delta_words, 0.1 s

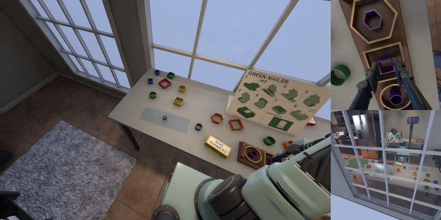R 567 647 134, -1 100 0, -43 0 -90, 32. Base. Camera 711, 0 82 57, 100 0 0

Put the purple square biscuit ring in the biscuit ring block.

R down 2 tipaway 0 close 10 B500500500
